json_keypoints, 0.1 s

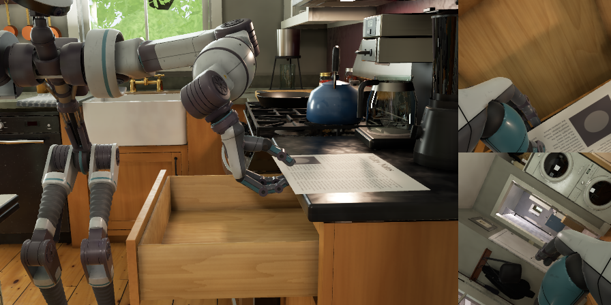R 738 -82 1144, 37 93 6, 93 -37 3, 119, tips 21 -14 152, 30 130 154, 6 130 155. L 705 719 920, -4 95 -31, 0 31 95, 24, tips 21 -36 153, 30 -80 154, 6 -81 154. Camera 1747 582 1198, -98 1 -22, 2 100 -2
{"right": {"points": [693.6, -193.8, 1136.9, 673.2, -56.7, 1142.1, 802.3, -108.1, 1145.7], "thumb": [21.3, -13.6, 151.9], "index": [29.9, 129.6, 153.6], "middle": [5.8, 130.2, 154.5]}, "left": {"points": [710.6, 604.9, 957.2, 705.4, 725.8, 941.0, 705.5, 712.0, 898.9], "thumb": [21.3, -35.6, 153.1], "index": [29.8, -80.1, 154.2], "middle": [5.8, -80.5, 154.2]}}

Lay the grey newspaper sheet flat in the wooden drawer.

{"right": {"points": [693.7, -194.0, 1136.8, 673.3, -56.9, 1142.0, 802.4, -108.3, 1145.6], "thumb": [21.2, -13.5, 151.9]}, "left": {"points": [710.7, 604.2, 957.5, 705.6, 724.8, 940.8, 705.8, 711.4, 899.7], "thumb": [21.2, -35.8, 153.1], "middle": [5.8, -79.5, 154.2]}}
